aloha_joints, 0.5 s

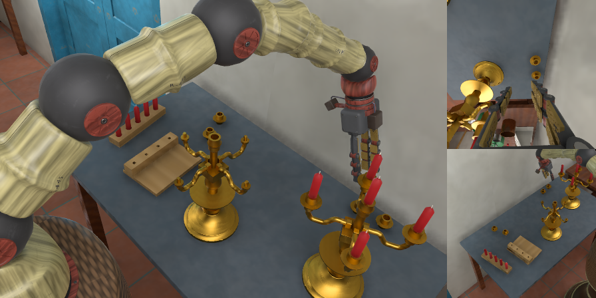R joints 4 51 18 52 -26 58 95, 813 -150 959, 2 -37 -93, 100 9 -1, 47. Torso joints 294. Base. Camera 64 -450 1700, 48 53 -70, 77 -64 4
[0.062, 0.891, 0.322, 0.914, -0.450, 1.011, 1.661, 0.36, 0.294, 0.000, 0.000, 0.000]

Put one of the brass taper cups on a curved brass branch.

[0.127, 1.112, 0.294, 0.759, -0.532, 0.807, 1.370, 0.36, 0.294, 0.000, 0.000, 0.000]
